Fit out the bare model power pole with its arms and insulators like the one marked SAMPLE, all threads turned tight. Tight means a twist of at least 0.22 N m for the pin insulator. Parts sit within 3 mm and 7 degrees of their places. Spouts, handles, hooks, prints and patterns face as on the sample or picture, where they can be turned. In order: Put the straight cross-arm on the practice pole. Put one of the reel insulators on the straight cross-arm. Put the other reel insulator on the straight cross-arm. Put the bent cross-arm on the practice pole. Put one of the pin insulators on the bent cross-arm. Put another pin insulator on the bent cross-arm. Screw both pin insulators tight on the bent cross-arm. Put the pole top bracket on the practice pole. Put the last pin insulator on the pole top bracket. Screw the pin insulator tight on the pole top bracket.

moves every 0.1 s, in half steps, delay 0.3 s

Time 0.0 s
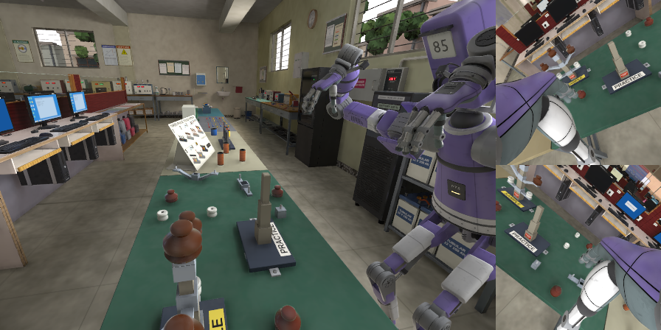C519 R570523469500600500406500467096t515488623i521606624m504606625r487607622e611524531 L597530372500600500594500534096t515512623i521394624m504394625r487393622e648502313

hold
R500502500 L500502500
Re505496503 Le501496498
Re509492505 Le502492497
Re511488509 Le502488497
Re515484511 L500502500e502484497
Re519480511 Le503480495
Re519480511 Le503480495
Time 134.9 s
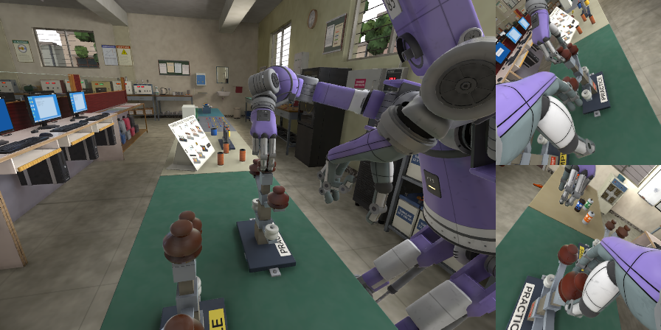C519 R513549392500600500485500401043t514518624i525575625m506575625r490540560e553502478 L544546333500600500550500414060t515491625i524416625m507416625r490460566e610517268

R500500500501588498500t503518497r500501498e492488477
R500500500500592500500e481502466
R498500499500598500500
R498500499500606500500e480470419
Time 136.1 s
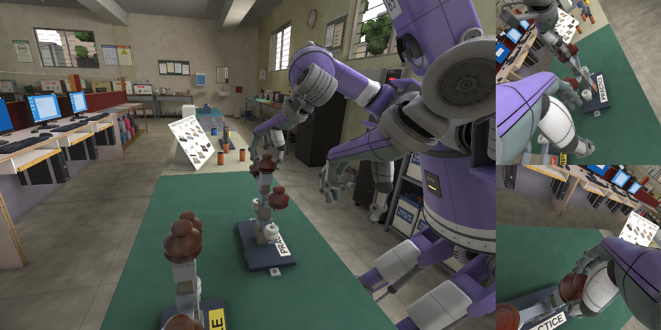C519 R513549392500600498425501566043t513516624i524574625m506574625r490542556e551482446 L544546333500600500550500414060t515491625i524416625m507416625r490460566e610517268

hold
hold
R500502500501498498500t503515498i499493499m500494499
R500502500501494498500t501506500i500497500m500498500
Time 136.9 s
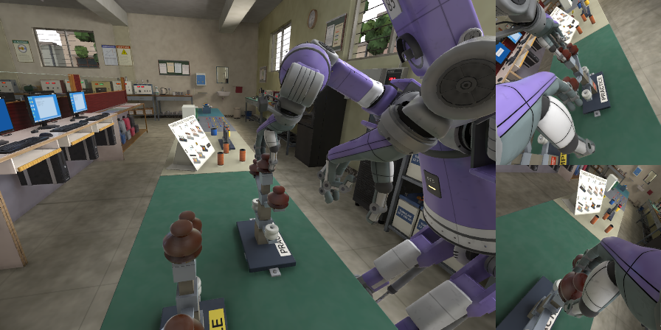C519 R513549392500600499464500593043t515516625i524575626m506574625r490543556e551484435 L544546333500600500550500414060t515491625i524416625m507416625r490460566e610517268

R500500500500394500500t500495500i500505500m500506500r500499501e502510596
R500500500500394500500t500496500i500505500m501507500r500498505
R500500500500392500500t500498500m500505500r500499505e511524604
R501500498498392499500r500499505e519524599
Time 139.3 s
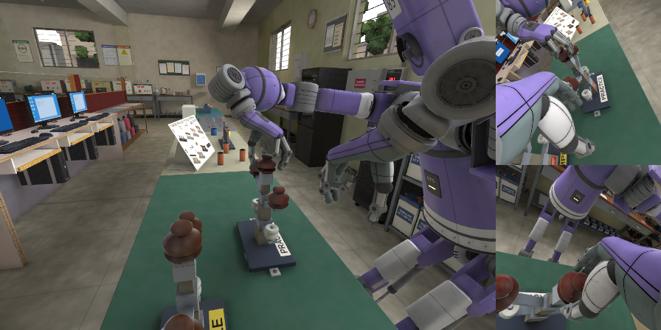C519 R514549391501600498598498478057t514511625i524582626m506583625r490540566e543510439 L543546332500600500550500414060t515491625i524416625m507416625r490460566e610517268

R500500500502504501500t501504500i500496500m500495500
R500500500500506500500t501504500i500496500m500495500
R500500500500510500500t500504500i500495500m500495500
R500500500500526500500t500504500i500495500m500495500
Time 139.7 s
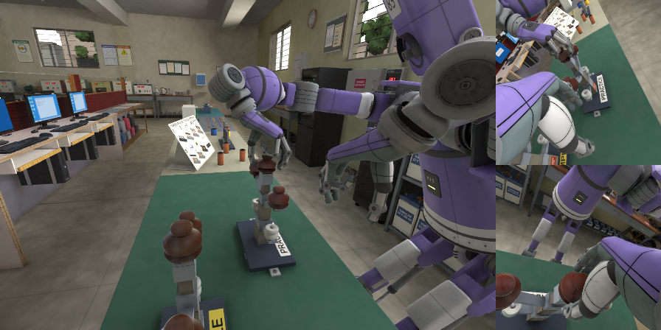C519 R513549392500600499598499479056t514511625i524582626m506582625r490540566e543509439 L543546333500600500550500414060t515491625i524416625m507416625r490460566e610517268

R500500500500544500500t500504500i500494500m500495500e500498548
R499500502500568500500t500501500i500498500m500499500
R497500501500590500500t501508499i499495499m500496499r500500499
R497502501498602499500t502516497i499492498m500493498r500500497e521500612
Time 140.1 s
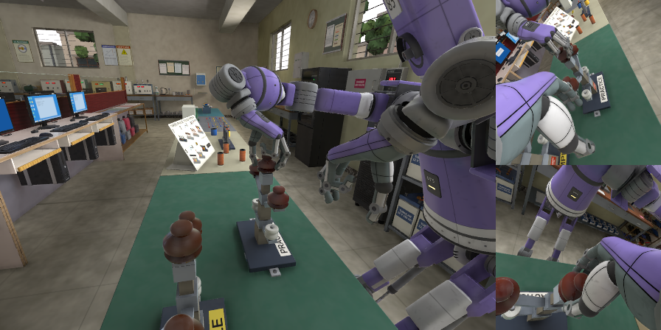C519 R513549391500600499595500469046t515515625i524577626m506576626r490540566e543510442 L543546333500600500550500414060t515491625i524416625m507416625r490460566e610517268

R499502502498602499500t502521496i499489498m500490497
R499500502498604499500r500500497
R500500500498600499500t502520496i498487498m500489497r500500497e536470581
R500500500498600499500t503520496
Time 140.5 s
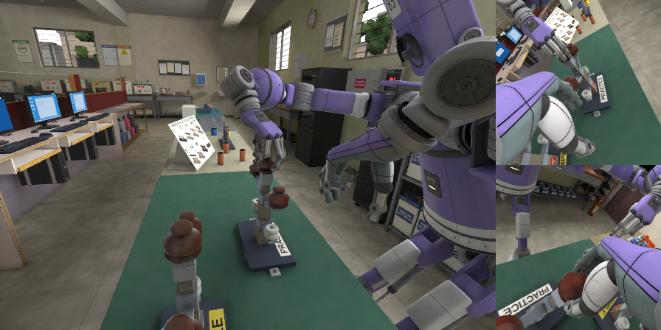C519 R513549391500600500561500421044t515517625i524576626m506575625r490540565e545510460 L544546333500600500550500414060t515491625i524416625m507416625r490460566e610517268

R500500500498596499500t503521496r500500497
R500500500498592499500e531426518
R500500500498586499500i499488498r500501497
R500500500500584500500
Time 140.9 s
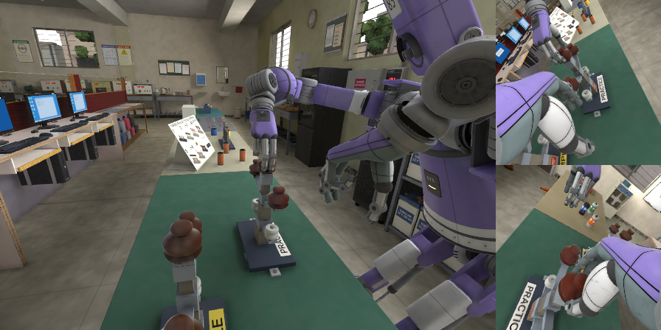C519 R513550392500600500491500400042t514517624i524575626m506574625r490541561e553504478 L543546333500600500550500414060t515491625i524416625m507416625r490460566e610516268

R500500500500586500500e499474478
R500500500498588499500t504521495r500501498
R498500499498594499500
R498500499501600498500e483464425
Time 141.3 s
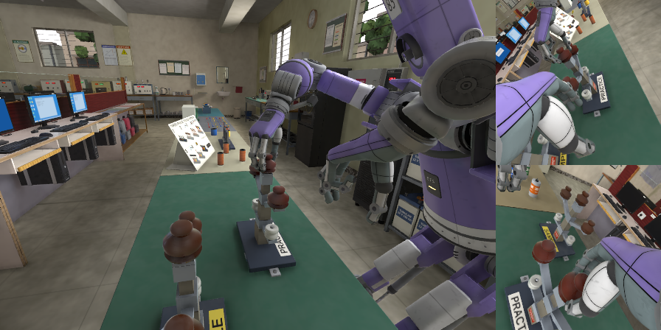C519 R513550392500600500433500426042t514517624i524575626m506574625r490541558e558489478 L544546333500600500550500414060t515491625i524416625m507416625r490460566e610517268

R499500497501604498500
R499500497500590500500e485478418
R500500500500554500500
R500500500t507522496i498490498r500501500
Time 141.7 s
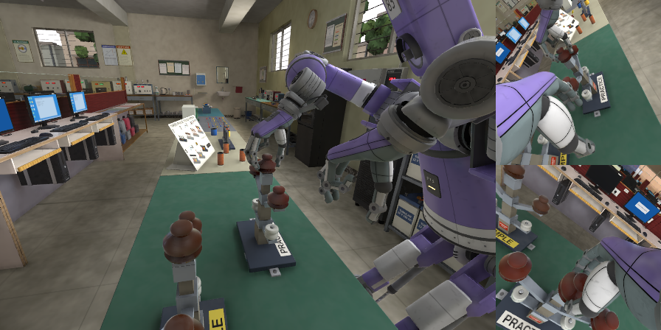C519 R513550392500600499401500486042t515517624i524574626m506574625r490542556e555484468 L544546333500600500550500414060t515491625i524416625m507416625r490460566e610517268

R500500500501504498500
hold
R500500500500514500500
R500500500500548500500e488508461
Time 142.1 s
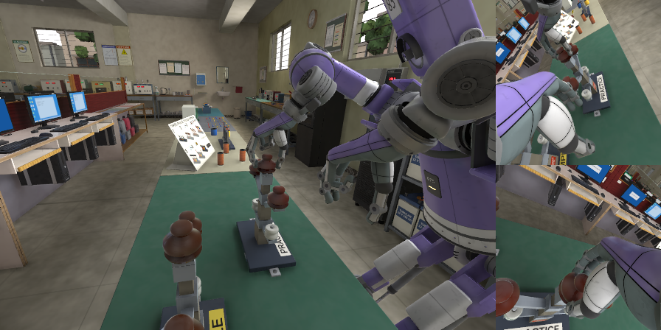C519 R513550392500600499403500526042t512516624i524573626m507574625r490542556e553481458 L544546333500600500550500414060t515491625i524416625m507416625r490460566e610517268

R498500499501580498500t508522496e480520435
R498500499501594498500
R500500500501582498500t511522496m499490497e495504430
R502500501500548500500t517523496
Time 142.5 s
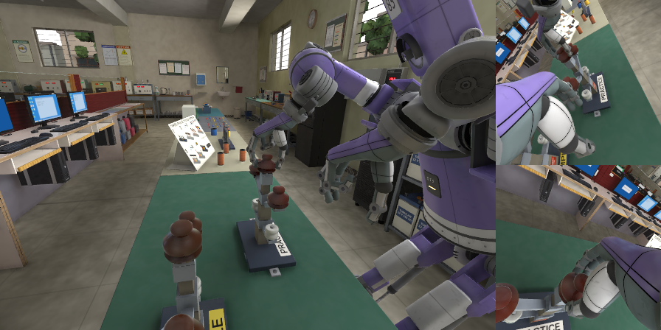C519 R513550392499600499408500540042t513516624i524574626m507574625r490543556e552482454 L544546333500600500550500414060t515491625i524416625m507416625r490460566e610517268

R503498502500520500500
Rm497487497
R502498504501506498500
hold
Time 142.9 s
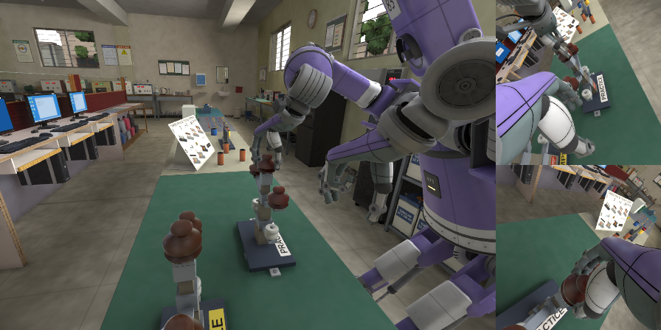C519 R513550391499600499441501581040t502518623i525571625m508575625r490543556e550484441 L543546332500600500550500414060t515491625i524416625m507416625r490460566e610517268

hold
Rt515514499i498494499m498491498
R502496504t504503501i499499500m500498500
R503490502t500499500i500501500m500501500
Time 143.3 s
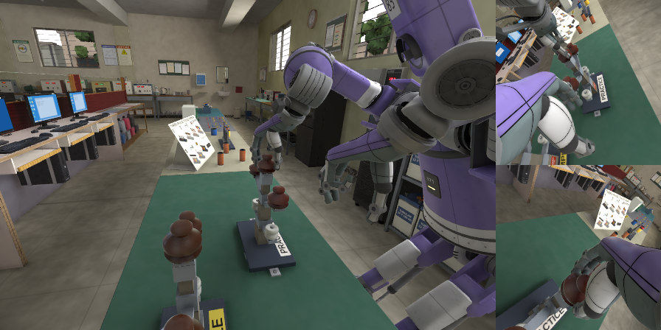C519 R513550391500600499441500581040t502518623i526571625m507575626r490543556e550484441 L543546333500600500550500414060t515491625i524416625m507416625r490460566e610517268

R503480502t501499500i499502500m500501500
R503456502t501498500i499502500m500502500
R501434505500500500500t500498500i500502500m500502500
R501420522500492500500t503494501i500508500m500506500r500499502
R504418544500484500500t508490501i499513500m500511499r500498506e528456556
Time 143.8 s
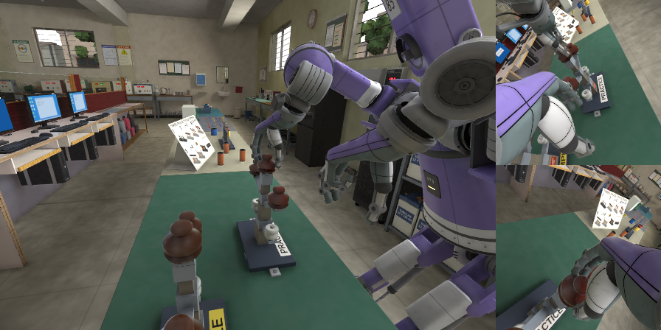C519 R513547392500600499443500582044t502517623i526574626m507577626r490543556e551483441 L543546333500600500550500414060t515491625i524416625m507416625r490460566e610517268

R508434574500482500500t510486501i498516500m499515499r500497507e532462584
R511458592500482500500t508484500i498517499m499517499r500498506e533478602
R510480587500484500500t505483500i499516500m499517500r500499504e529496598
R506494566501486498500t503487499i499509500r500500503e523502571
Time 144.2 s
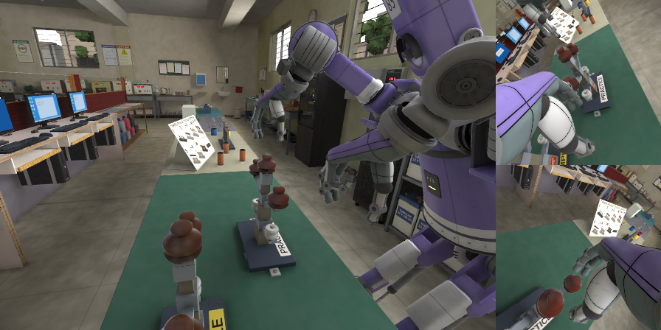C519 R514530398499600499437500578060t507509624i525584626m507585626r490541560e555476447 L543546333500600500550500414060t515491625i524416625m507416625r490460566e610517268

R502500536501492498500i500505500
Ri500502500m500501500
Rt501500500
hold
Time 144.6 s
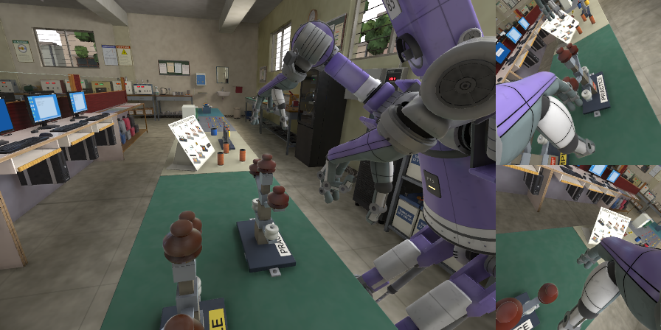C519 R516526415500600499429501570096t514490624i524601626m506604625r490540565e561474466 L544546333500600500550500414060t515491625i524416625m507416625r490460566e610517268

hold
hold
hold
hold
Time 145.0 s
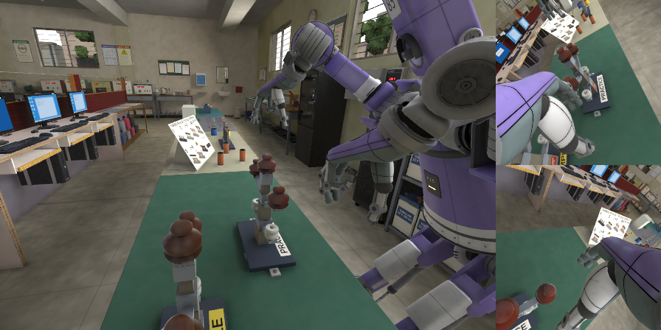C519 R516526415500600499429501570096t515490623i524604625m506604625r490540566e562474468 L543546333500600500550500414060t515491625i524416625m507416625r490460566e610517268

hold
hold
hold
hold
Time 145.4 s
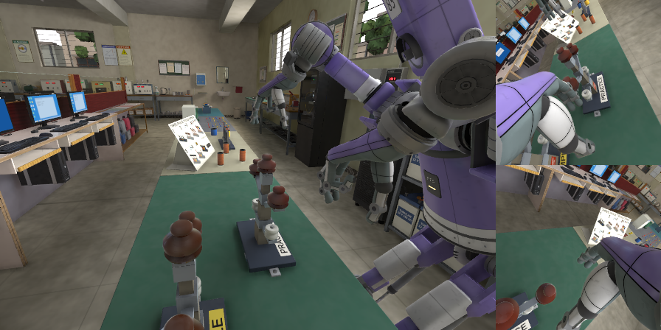C519 R516526415500600499429501570096t515490623i524604625m506604625r490540566e562474468 L543546333500600500550500414060t515491625i524416625m507416625r490460566e610517268

hold
hold
hold
hold
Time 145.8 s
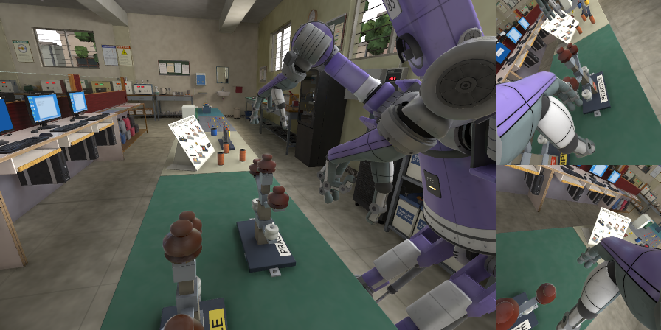C519 R516526415500600499429501570096t515490623i524604625m506604625r490540566e562474468 L543546333500600500550500414060t515491625i524416625m507416625r490460566e610517268

done
